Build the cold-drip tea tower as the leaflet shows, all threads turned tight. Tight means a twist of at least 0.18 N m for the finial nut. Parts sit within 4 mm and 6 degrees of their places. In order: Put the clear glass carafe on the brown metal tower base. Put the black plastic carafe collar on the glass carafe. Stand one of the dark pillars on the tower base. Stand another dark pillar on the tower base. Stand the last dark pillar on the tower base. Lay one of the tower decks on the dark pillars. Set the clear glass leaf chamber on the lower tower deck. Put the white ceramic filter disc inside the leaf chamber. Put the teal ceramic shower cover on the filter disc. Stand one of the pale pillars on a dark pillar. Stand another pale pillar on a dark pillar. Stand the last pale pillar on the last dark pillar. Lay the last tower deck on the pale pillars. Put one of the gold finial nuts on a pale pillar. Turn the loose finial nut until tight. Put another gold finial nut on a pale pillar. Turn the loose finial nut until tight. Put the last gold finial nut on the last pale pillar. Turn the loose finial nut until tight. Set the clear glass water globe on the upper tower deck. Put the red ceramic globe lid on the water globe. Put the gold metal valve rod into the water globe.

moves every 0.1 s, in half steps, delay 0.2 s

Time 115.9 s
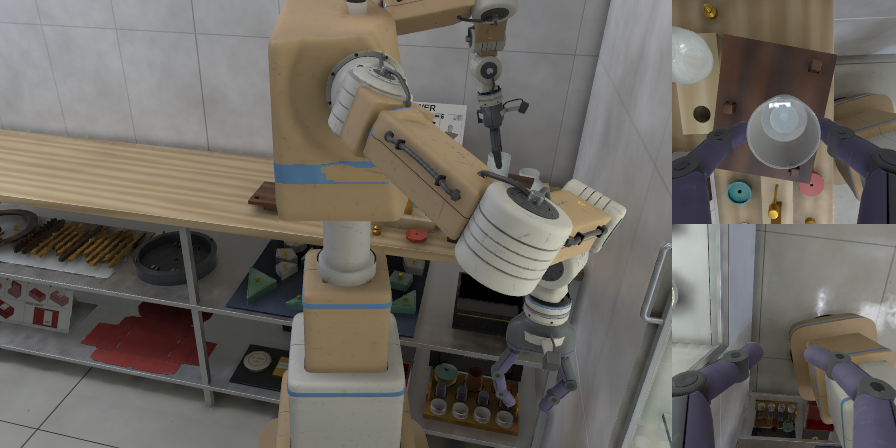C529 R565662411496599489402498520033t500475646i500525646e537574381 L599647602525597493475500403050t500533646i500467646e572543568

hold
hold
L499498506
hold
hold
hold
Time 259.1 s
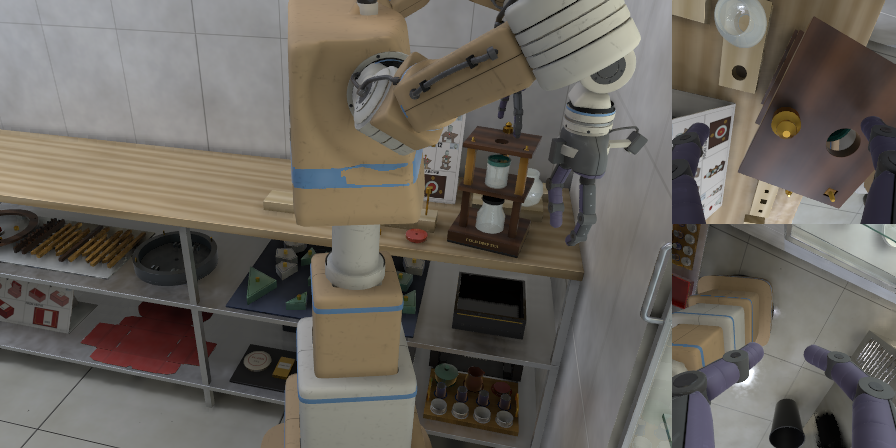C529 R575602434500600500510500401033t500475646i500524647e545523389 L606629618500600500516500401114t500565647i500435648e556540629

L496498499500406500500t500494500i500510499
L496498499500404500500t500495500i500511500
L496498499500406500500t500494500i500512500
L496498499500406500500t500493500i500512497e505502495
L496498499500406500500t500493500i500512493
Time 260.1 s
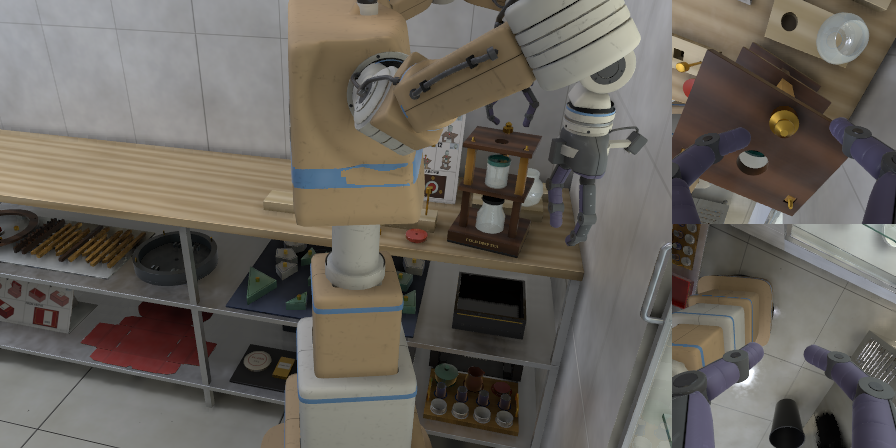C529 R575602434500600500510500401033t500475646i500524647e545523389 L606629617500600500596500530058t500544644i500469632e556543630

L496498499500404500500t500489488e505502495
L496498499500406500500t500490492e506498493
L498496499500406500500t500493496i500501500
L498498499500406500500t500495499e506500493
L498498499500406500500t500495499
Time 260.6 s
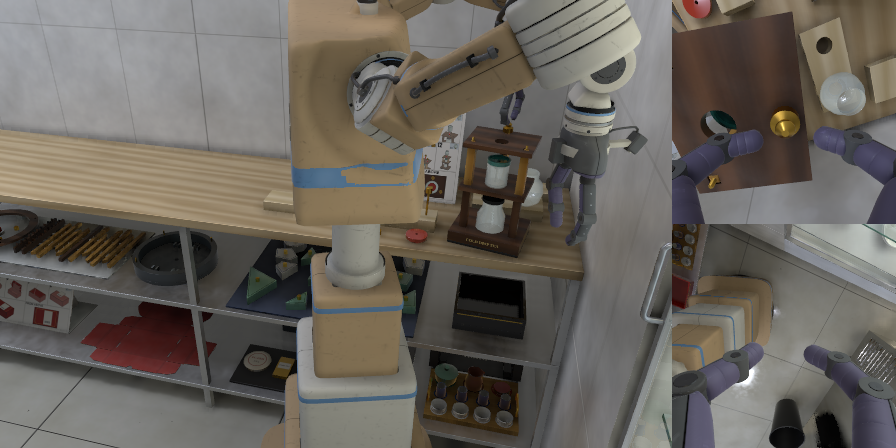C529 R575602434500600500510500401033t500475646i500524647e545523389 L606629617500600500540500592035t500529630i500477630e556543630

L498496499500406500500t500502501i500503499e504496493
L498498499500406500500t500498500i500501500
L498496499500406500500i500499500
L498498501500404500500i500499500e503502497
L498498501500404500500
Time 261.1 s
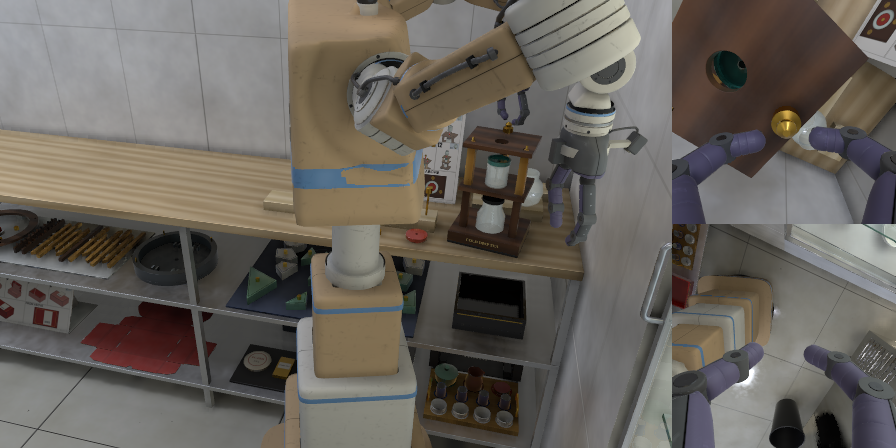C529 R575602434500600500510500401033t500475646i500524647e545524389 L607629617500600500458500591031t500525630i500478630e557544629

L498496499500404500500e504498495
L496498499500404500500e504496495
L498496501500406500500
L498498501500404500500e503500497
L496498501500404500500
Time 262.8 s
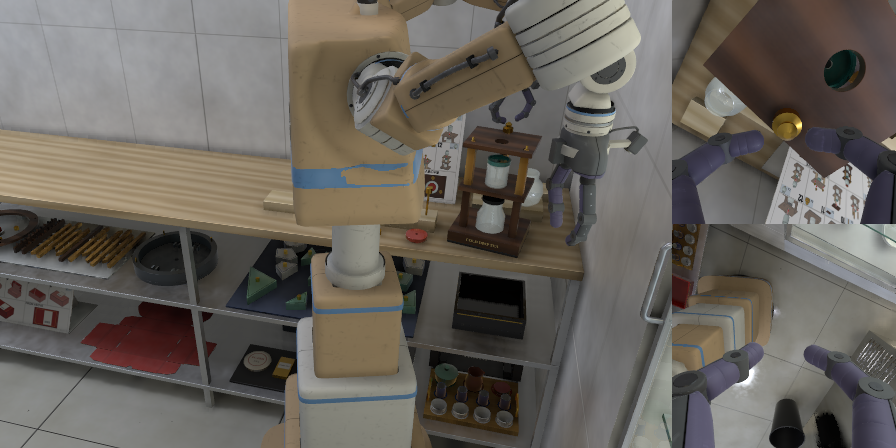C529 R575602434500600500510500401033t500475646i500524647e545523389 L607629617500600500410500455030t500524630i500477630e556545630

L498522501500460500500
hold
hold
hold
L496498499500500500500
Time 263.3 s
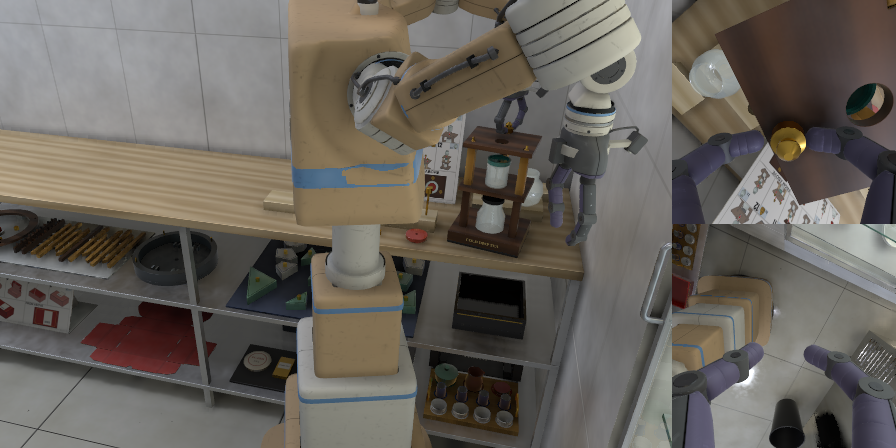C529 R575602434500600500510500401033t500475646i500524647e545523389 L607635618500600500429500430030t500524630i500477630e557549630

Lt500495500i500505500
L494498500
L494496500500502500500
L496496501500504500500t500503500i500505500
L496498499500510500500t500500499i500503499
L496498499500518500500t500497498i500506497
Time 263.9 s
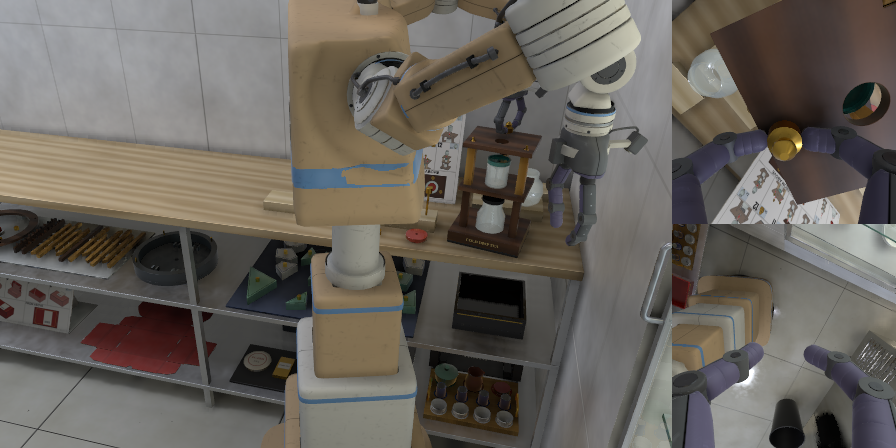C529 R575602434500600500510500401033t500475646i500524647e545523389 L607635618500600500428500430023t500520631i500481631e557549630

L498498499500546500500t500493497i500507496
L498496499500584500500e505486491
L499496498500612500500t500493497i500508496
L497496497500620500500
L497496497500622500500e503482490
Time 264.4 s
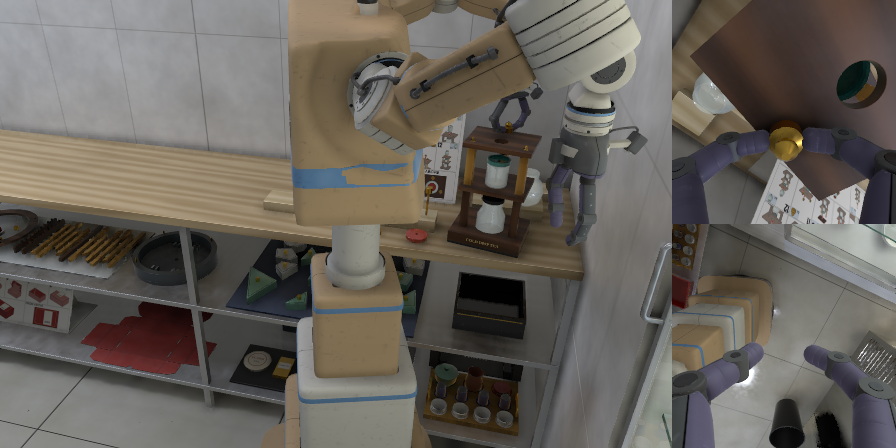C529 R575602434500600500510500401033t500475646i500524647e545523389 L607635618500600500405500468021t500520630i500483630e557547630

L496496499500624500500
L496496499500626500500
L497496497500626500500e503502497
L496496499500626500500
L496496499500624500500e502506499
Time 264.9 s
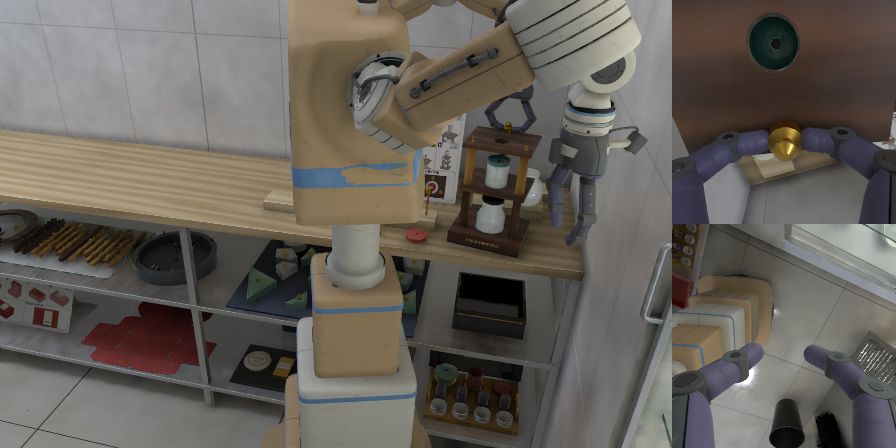C529 R575602434500600500510500401033t500475646i500524647e545523389 L607635617500600500429500570020t500519630i500483630e557544629

L496496499500624500500
L494496498500622500500e502504499
L496496499500624500500
L496498501500622500500e503502497
L496496501500626500500
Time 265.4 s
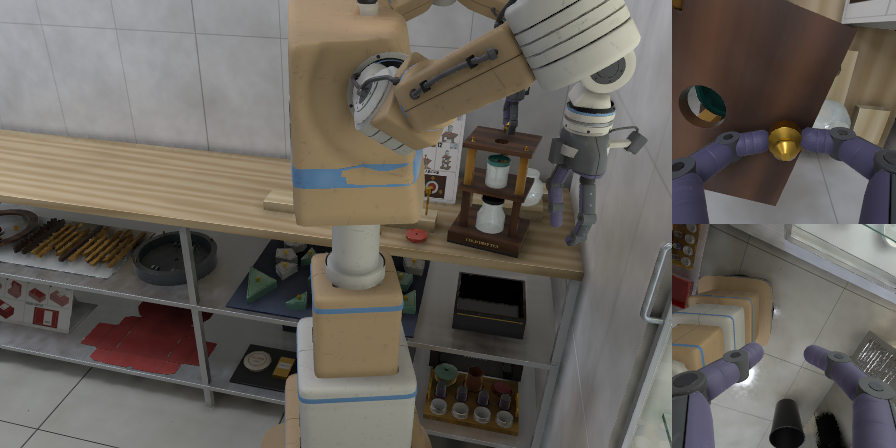C529 R575602434500600500510500401033t500475646i500524647e545523389 L606635617500600500531500595020t500519630i500483630e557544629

L496496501500624500500e503500497
L496496501501624498500e504506499
L498496501501624498500
L498496501500622500500e503502497
L498496499500624500500
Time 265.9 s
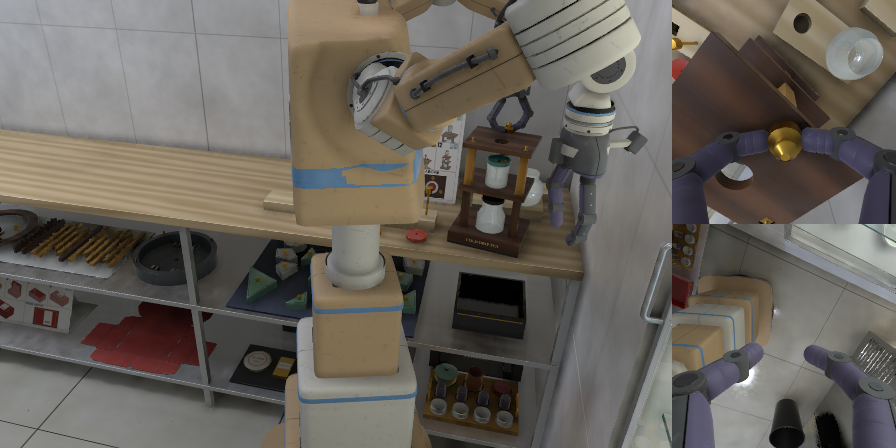C529 R575601434500600500510500401033t500475646i500524647e545523389 L606635617500600500599500514020t500519630i500483630e557544629

L498498501500624500500e503502497
L498496499501626498500e502504499
L498496501500624500500
L498496501500622500500e505504495
L498496499500626500500
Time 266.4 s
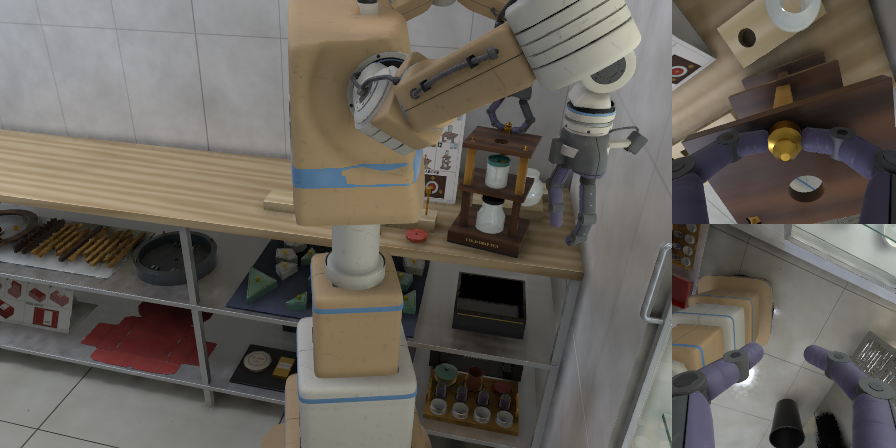C529 R575602434500600500510500401033t500475646i500524647e545523389 L606636618500600500556500417020t500519630i500483630e557544629

L498498499501622498500
L498496499501596498500
L498496499500550500500
hold
L498496499500502500500
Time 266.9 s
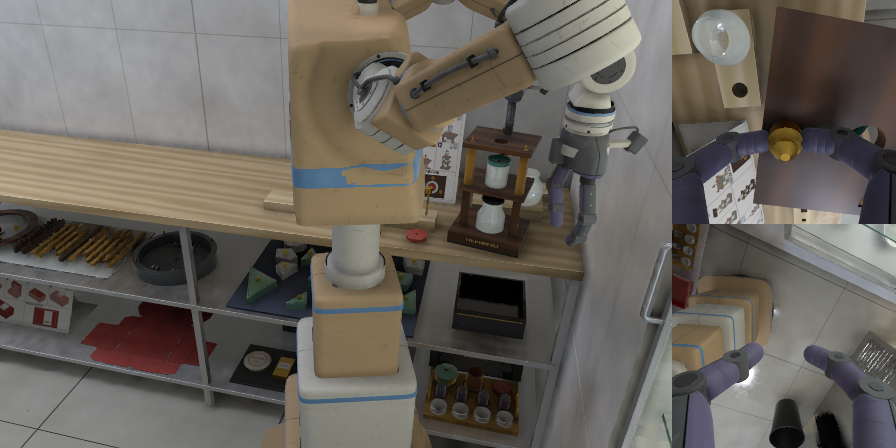C529 R575602434500600500510500401033t500475646i500524647e545523389 L606636618500600500463500407020t500519630i500483630e557542628

hold
hold
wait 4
Lt500497499i500505498
L496496499500492500500t500500501i500501500
L496496499500450500500t500502500i500498500
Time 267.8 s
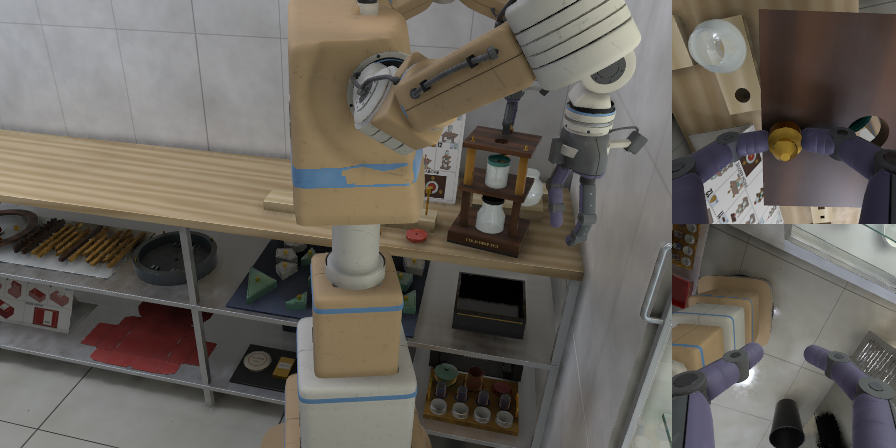C529 R575602434500600500510500401033t500475646i500524647e545523389 L607636618500600500461500408020t500519630i500483630e557542628

L496496499500406500500t500504500i500496500
L496496499500384500500
L496498499500376500500t500502499
L496498501500376500500i500498500
L494498498500378500500
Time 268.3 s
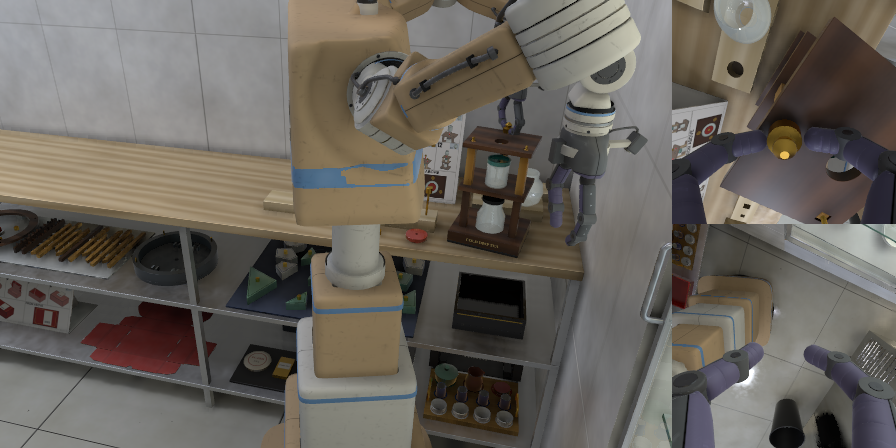C529 R575602434500600500510500401033t500475646i500524647e545523389 L606635617500600500537500407028t500524630i500479630e557546630

L496496499500376500500e502506499
L497496497500376500500t500500501i500499500
L497496497500376500500e506500493
L496498499500378500500
L498498499500378500500e504496495
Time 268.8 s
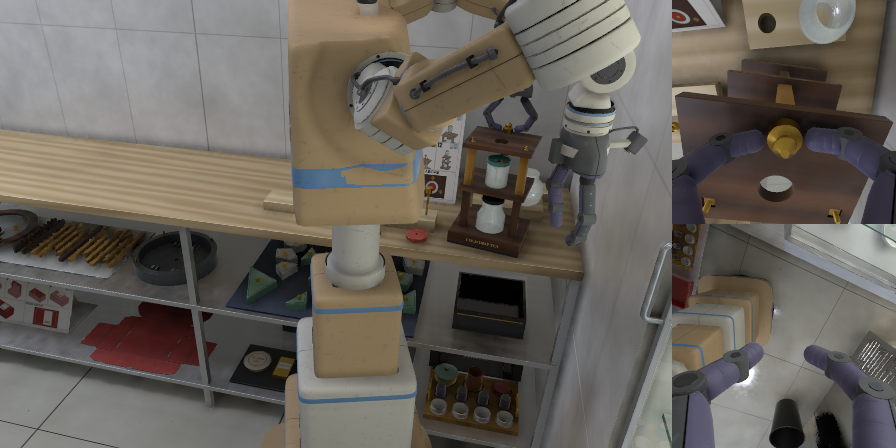C529 R575602434500600500510500401033t500475646i500524647e545523389 L606635617500600500600500493030t500524630i500477630e557548631

L496498499500376500500
L499496498500376500500e507496491
L499498498500374500500
L498496499500376500500e506500493
L498496499500378500500e506500493
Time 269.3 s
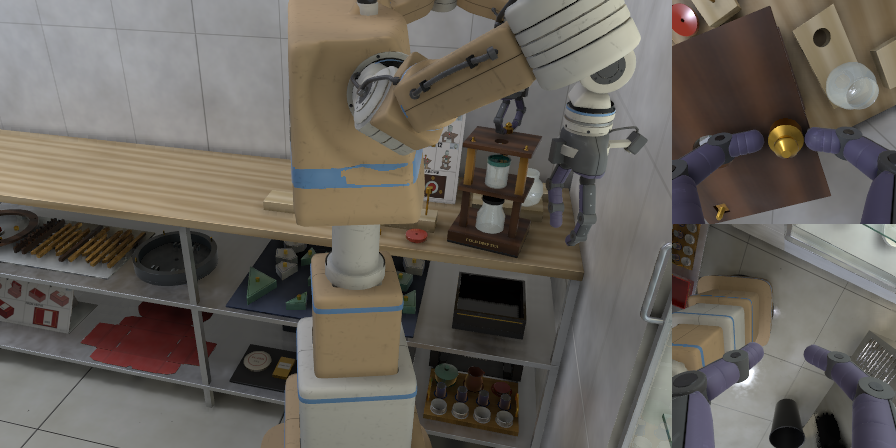C529 R575602434500600500510500401033t500475646i500524647e545524389 L606635617500600500551500586030t500524630i500477631e557548630

L498496499500378500500e507496491
L498498499500374500500
L498498499500376500500e504498495
L498498499500376500500
L498496499500376500500e504498495
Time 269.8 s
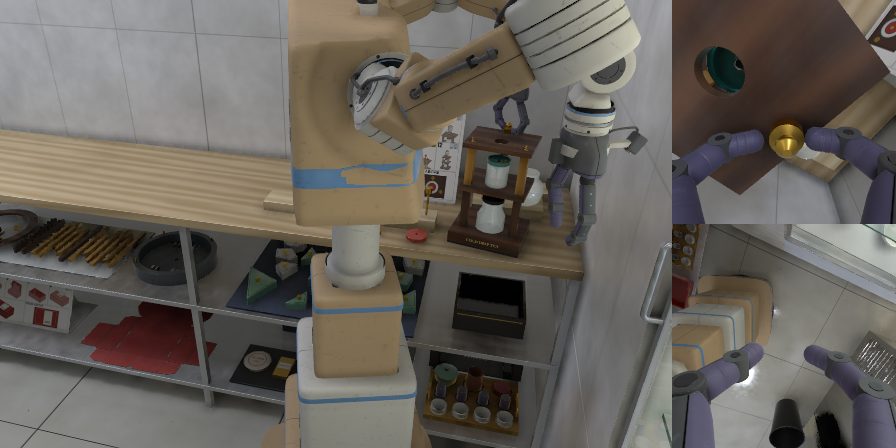C529 R575602434500600500510500401033t500475646i500524647e545524389 L606635617500600500446500584030t500524630i500477631e557548630

L498496501500374500500
L498496501500378500500e503500497
L498498501500374500500e503500497
L498498501501378498500e503498497
L496498501501384498500
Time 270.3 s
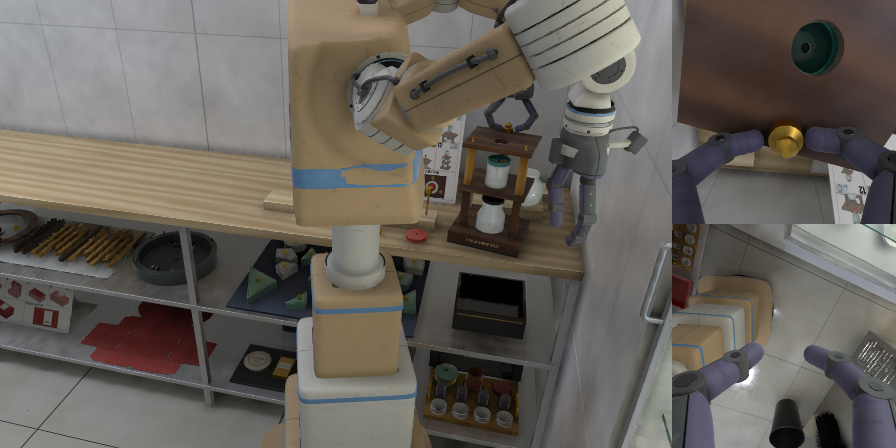C529 R575601434500600500510500401033t500475646i500524647e545523389 L607635617500600500401500489030t500524630i500477631e558548630

L496496501500424500500
hold
L498498499500496500500
hold
Lt500494500i500505500
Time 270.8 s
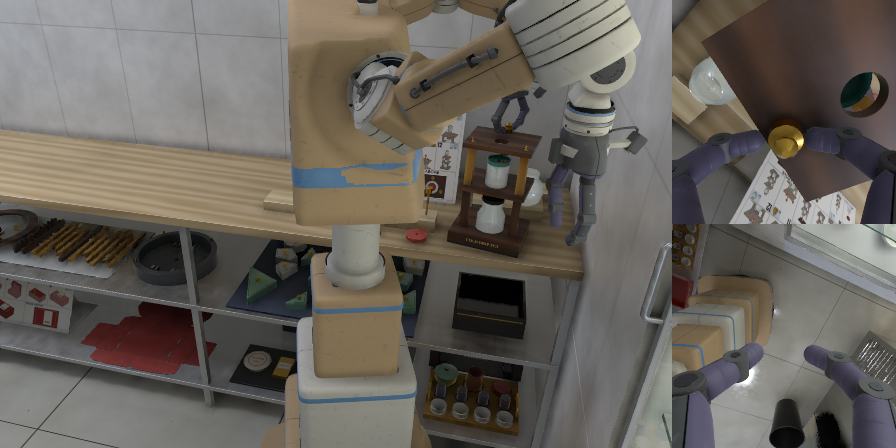C529 R575602434500600500510500401033t500475646i500524647e545523389 L607635617500600500422500438030t500524630i500477631e557549630

hold
L496498501501502498500i500505500
Lt500502500i500501500
L498498501500504500500t500500498i500504498
L498498499500514500500t500497497i500507496
L498498499500530500500t500494497i500508496
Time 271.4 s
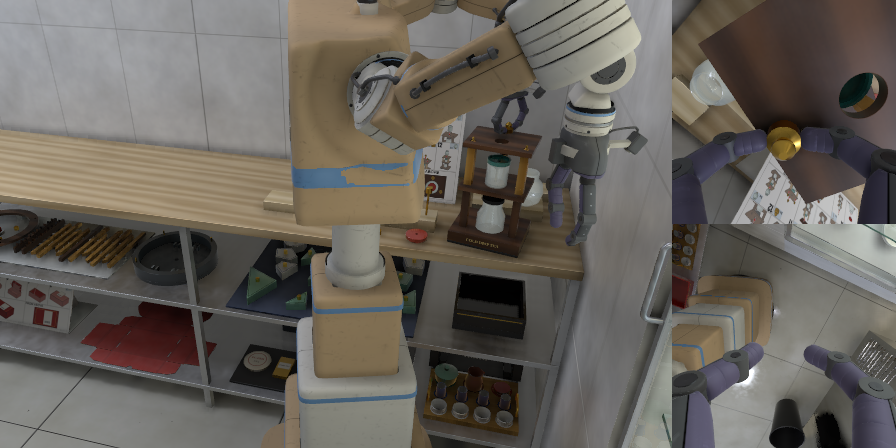C529 R575602434500600500510500401033t500475646i500524647e545523389 L607635617500600500421501439024t500521631i500481631e557549630

L496496499500564500500t500495498e502488494
L496496499500598500500t500494498i500508497
L497496497500616500500
L499496498500620500500e506482487
L498496499500622500500
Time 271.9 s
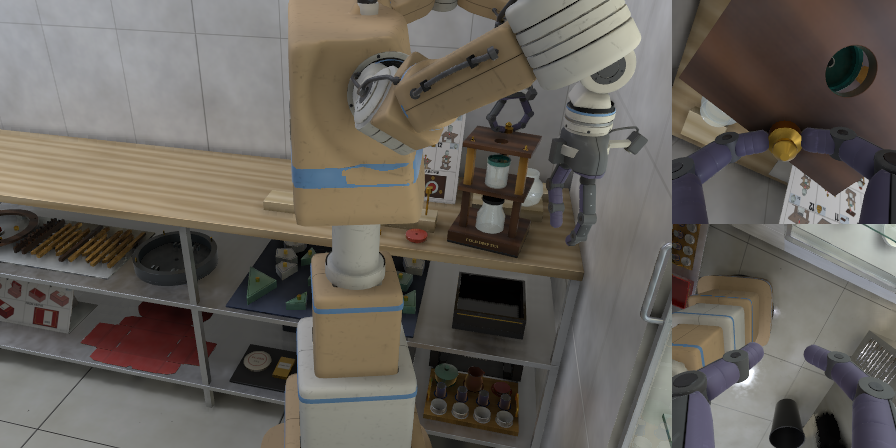C529 R575602434500600500510500401033t500475646i500524647e545523389 L607635617500600500401500489021t500519629i500482630e557547630

L496496499500622500500e504492493
L496496499500622500500
L496498499500620500500e503502497
L496496499500622500500e502506499
L496496499500620500500
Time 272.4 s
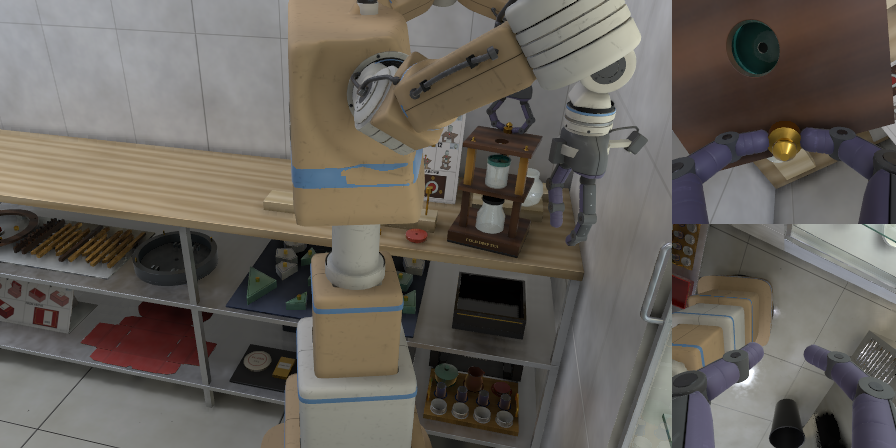C529 R575602434500600500510500401033t500475646i500524647e545523389 L607635617500600500445500583020t500519630i500482630e557544629

L496498499500622500500e503500497
L496496499502622499500
L496496501502620499500e502504499
L496496501500622500500
L496498501500622500500e505508497
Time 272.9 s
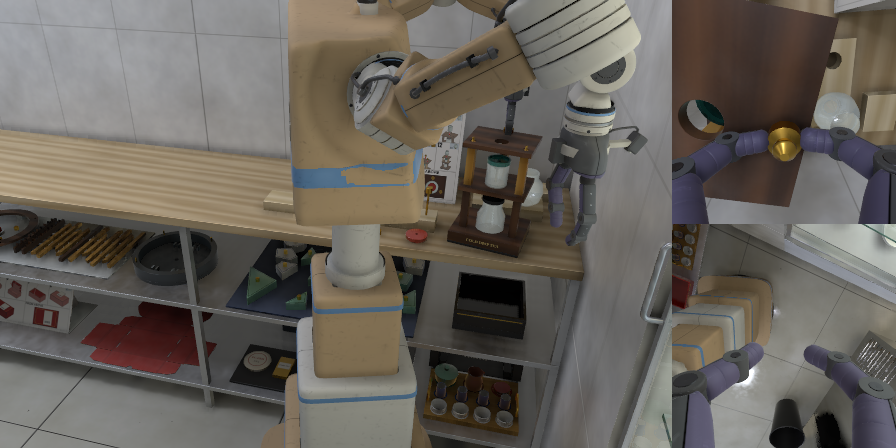C529 R575602434500600500510500401033t500475646i500524647e545523389 L606635617500600500548500588020t500519630i500482630e557544629

L498496499500624500500
L496498501500620500500e503502497
L498496501501620498500
L496496501501620498500e502502499
L498496499502620499500e505506497
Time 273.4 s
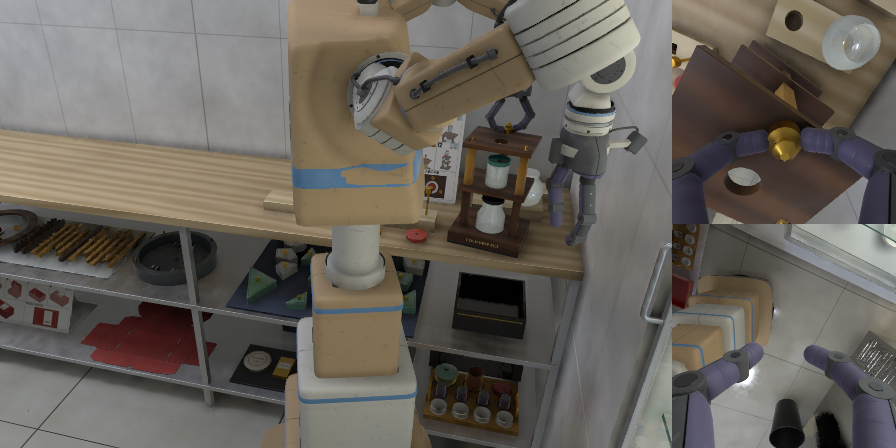C529 R575602434500600500510500401033t500475646i500524647e545524389 L606636617500600500600500498020t500519630i500483630e557544629

L498498499502620501500
L498498499500620500500e505504495
L498496499500620500500
L498496501500620500500e503502497
L498496499500622500500
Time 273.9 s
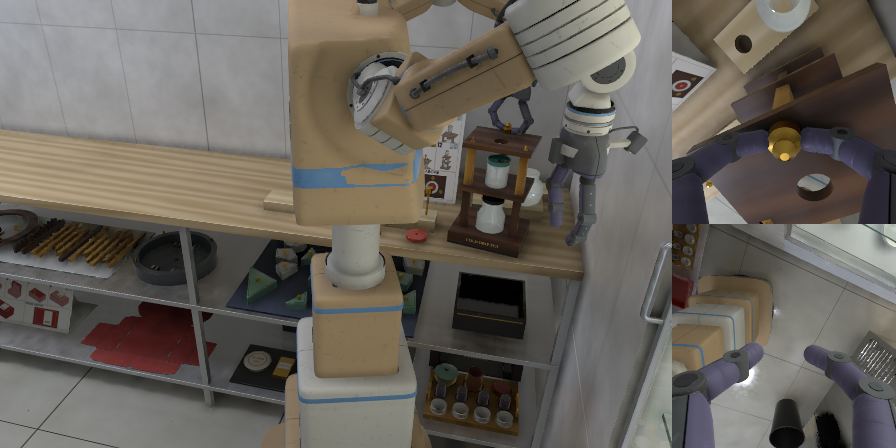C529 R575602434500600500510500401033t500475646i500524647e545523389 L606636617500600500545500411020t500519630i500483630e557544629

L498498499500616500500
L498496499500574500500
hold
Lt500495498i500507497
Lt500497499i500504499
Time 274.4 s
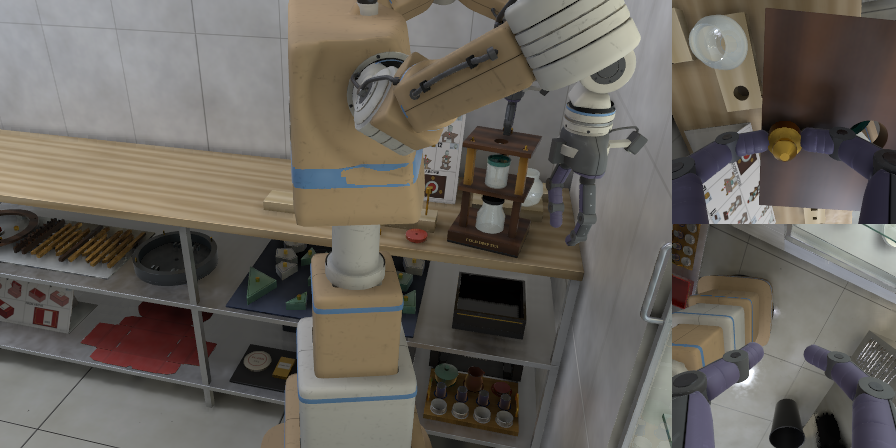C529 R575602434500600500510500401033t500475646i500524647e545524389 L606636618500600500461500408020t500519630i500483630e557543628

Lt500498499i500503499
Lt500499500i500501500
L496498501500492500500t500501500i500499500
L496498501498452499500t500503500i500497500
L496498501498406499500t500504499i500497499
L496498501500382500500
